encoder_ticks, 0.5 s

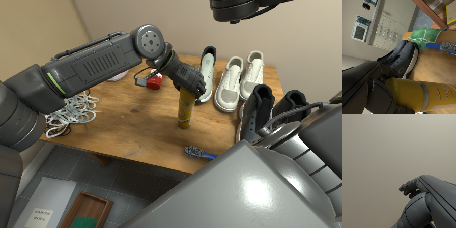R joints 9 131 10 140 -133 76 -2, 469 -354 442, 94 3 -33, 8 -99 15, 81, tips 13 -10 103, 18 89 104, 3 90 105, -11 90 102, -24 88 86. L joints 91 -11 -86 76 117 -59 -79, 362 -266 199, 20 -36 -91, 87 50 0, 49, tips 14 -9 105, 18 -71 105, 3 -70 105, -10 -64 102, -23 -66 92. Torso joints 643. Camera 114 -41 543, 49 -31 -82, -54 -84 0
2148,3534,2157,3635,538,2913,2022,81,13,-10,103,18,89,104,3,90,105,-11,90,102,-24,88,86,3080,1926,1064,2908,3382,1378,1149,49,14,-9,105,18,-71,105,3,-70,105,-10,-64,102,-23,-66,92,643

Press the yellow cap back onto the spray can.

2148,3533,2155,3634,537,2912,2022,81,13,-10,103,18,89,104,3,90,105,-11,90,102,-24,88,86,3061,1925,1053,2907,3370,1388,1142,34,15,-43,95,17,-51,102,4,-58,102,-10,-60,101,-23,-66,92,643
